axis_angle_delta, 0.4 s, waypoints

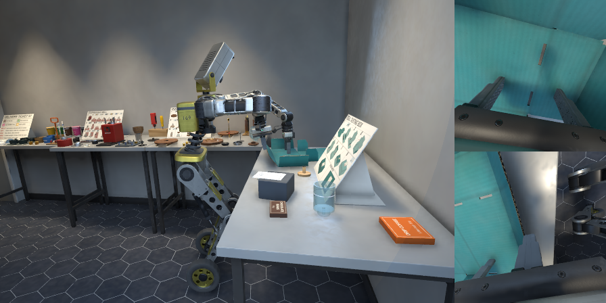R 360 -51 69, 15 -1 -99, -99 3 -15, 0. L 513 79 15, 1 0 -100, 3 100 0, 90. Base. Camera 221 -1571 418, -5 97 -23, 100 4 -6

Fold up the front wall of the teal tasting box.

right position: 4.4 -0.2 0.6; rotation: -0.03 -1.00 -0.04 9.4
left position: -0.3 0.0 -1.1; rotation: -0.03 0.73 -0.68 0.9
base: 0.0 0.0 0.0
